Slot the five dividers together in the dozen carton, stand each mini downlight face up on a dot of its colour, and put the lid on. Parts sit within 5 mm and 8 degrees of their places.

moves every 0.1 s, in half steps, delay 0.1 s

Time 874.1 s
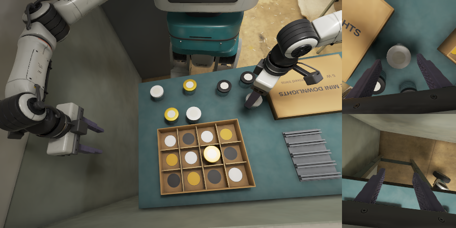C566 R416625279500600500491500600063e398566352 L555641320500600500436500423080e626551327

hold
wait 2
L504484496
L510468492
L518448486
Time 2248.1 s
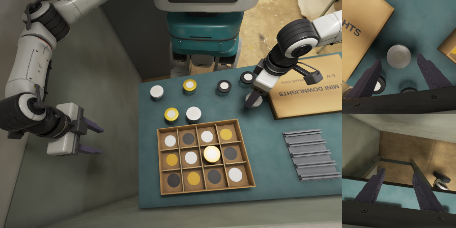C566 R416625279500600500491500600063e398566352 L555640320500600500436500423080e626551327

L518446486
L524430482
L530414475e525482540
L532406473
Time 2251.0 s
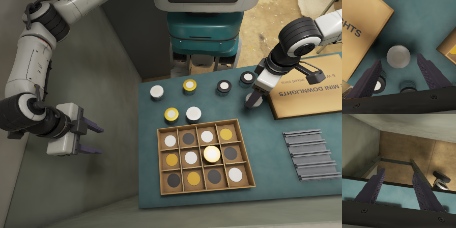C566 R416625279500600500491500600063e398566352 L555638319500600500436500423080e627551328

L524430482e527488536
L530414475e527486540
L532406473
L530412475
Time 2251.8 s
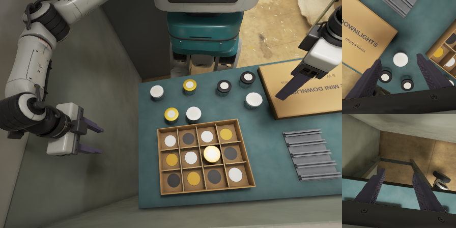C566 R416625279500600500491500600063e398566352 L566607311499600500436500423080e635547340

hold
L500500498
hold
hold
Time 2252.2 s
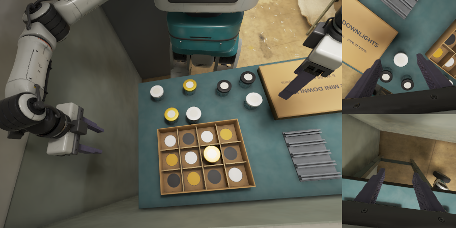C566 R416625279500600500491500600063e398566352 L566606310500600500436500423080e635546340

hold
L494514506
L486532512
L478554518
L470572525e488502480
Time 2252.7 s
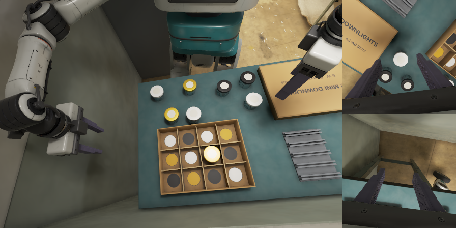C566 R416625279500600500491500600063e398566351 L565609311500600500436500423080e634547339

L466584529e482502472
L464590529e475506464
L470586525e477510464
L480574518
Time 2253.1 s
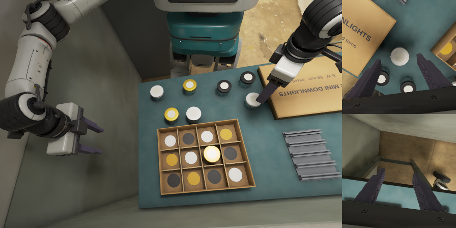C566 R416625279500600500491500600063e398566351 L558627317501600500436500423080e630547333

L488556510
L494540504
L498520500
hold
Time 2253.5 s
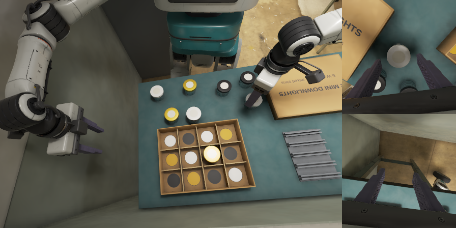C566 R416625279500600500491500600063e398566351 L555640320500600500436500423080e626550327

hold
hold
hold
L506486496
L512468492
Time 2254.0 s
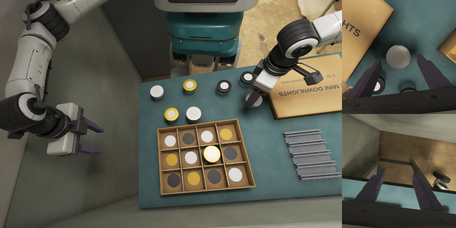C566 R416625279500600500491500600063e398566352 L555641320500600500436500423080e626551327

L518446486
L524430482
L528414476e525484538
L532406473e521482536
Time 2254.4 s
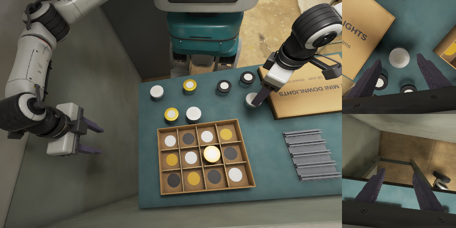C566 R416625279500600500491500600063e398566352 L559630317500600500436500423080e631549333

L530412475e514486528
L526424480e508486520
L518444484e502490510
L512464490
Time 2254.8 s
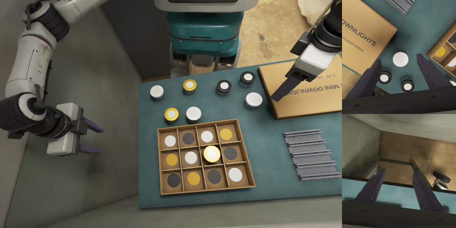C566 R416625279500600500491500600063e398566352 L565611312499600500436499423080e635546340

L506484494
hold
L500500500
hold
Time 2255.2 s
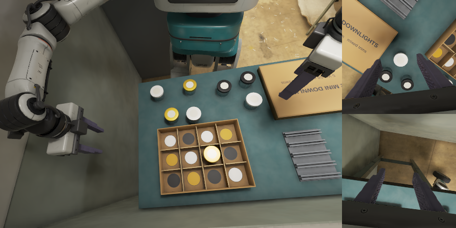C566 R416625279500600500491500600063e398566351 L566606310500600500436500423080e635546341

L500502502
L494516506
L486532510
L478552518
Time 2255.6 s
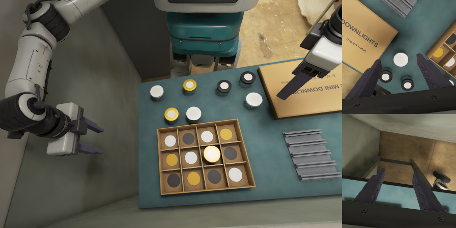C566 R416625279500600500491500600063e398566351 L565608311500600500436500423080e635546340

L470570525
L466586529e481506470
L464592529e473504462
L470586525e475508464
